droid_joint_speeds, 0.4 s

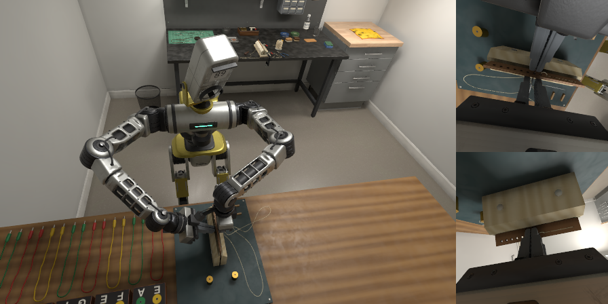R joints 110 33 -129 88 -4 39 91, 498 -28 956, 1 82 -57, -100 1 0, 1. L joints 106 10 -105 72 -71 83 -31, 498 12 960, 0 -2 -100, -100 2 0, 11. Torso joints 365. Base. Camera 915 -106 1808, -67 19 -72, 20 98 7

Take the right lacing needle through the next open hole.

[0.00, 0.04, -0.01, -0.01, -0.01, 0.04, -0.02, 1.00, -0.12, 0.34, 0.16, 0.23, 0.06, -0.30, -0.09, 0.90, 0.000, 0.000, 0.000, 0.000]
